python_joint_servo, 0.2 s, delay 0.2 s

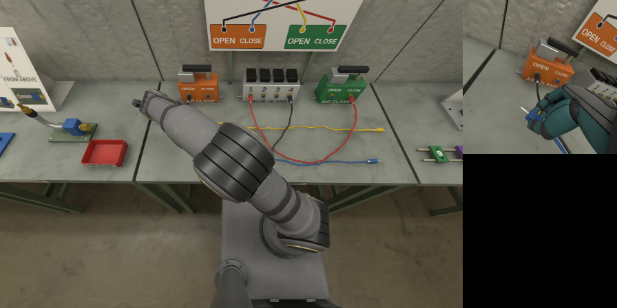R joints -78 32 -33 93 -20 42 98, 434 358 84, 5 26 -96, 88 -47 -8, 10, tips 13 29 104, 18 51 105, 3 51 104. Torso joints 505. Base. Head 0 62. Camera 4 160 618, 47 0 -88, 0 -100 0
arm.servo_j([-1.365, 0.558, -0.577, 1.620, -0.341, 0.738, 1.717])
arm.gripper.move(0.010)
arm.move_thumb(0.013, 0.029, 0.104)
arm.move_index(0.018, 0.051, 0.105)
arm.move_middle(0.003, 0.051, 0.104)
torso.move(0.505)
base.move(0.000, 0.000, 0.000)
head.move(0.001, 1.083)

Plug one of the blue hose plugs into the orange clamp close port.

arm.servo_j([-1.223, 0.641, -0.592, 1.441, -0.192, 0.930, 1.804])
arm.gripper.move(0.000)
arm.move_thumb(0.015, 0.046, 0.097)
arm.move_index(0.017, 0.040, 0.100)
arm.move_middle(0.004, 0.045, 0.102)
head.move(0.000, 1.082)
